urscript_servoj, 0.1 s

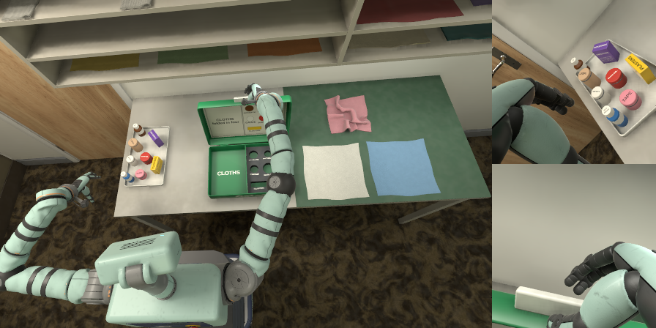R joints 117 56 -107 44 151 -43 32, 775 -253 329, 23 56 -80, 97 -21 13, 34, tips 12 16 104, 18 62 106, 3 63 105. L joints 6 95 32 126 114 -96 70, 429 363 266, 0 0 -100, -100 0 0, 81, tips 13 10 103, 18 -89 104, 3 -90 105. Torso joints 181. Base. Camera 95 -298 1209, 39 6 -92, -3 -100 -7
servoj([2.0354, 0.9709, -1.8687, 0.7698, 2.6434, -0.7580, 0.5628]) # right
rq_move(148) # right
set_thumb([0.012, 0.016, 0.104]) # right
set_index([0.018, 0.062, 0.106]) # right
set_middle([0.003, 0.063, 0.105]) # right
servoj([0.1119, 1.6612, 0.5571, 2.1989, 1.9981, -1.6686, 1.2201]) # left
rq_move(0) # left
set_thumb([0.013, 0.010, 0.103]) # left
set_index([0.018, -0.089, 0.104]) # left
set_middle([0.003, -0.090, 0.105]) # left
set_torso([0.181])
set_base([0.000, 0.000, 0.0000])

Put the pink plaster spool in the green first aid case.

servoj([2.0346, 0.9673, -1.8667, 0.7631, 2.6460, -0.7613, 0.5614]) # right
rq_move(134) # right
set_thumb([0.012, 0.014, 0.104]) # right
set_index([0.018, 0.065, 0.106]) # right
set_middle([0.003, 0.065, 0.105]) # right
set_base([0.000, 0.000, 0.0005])
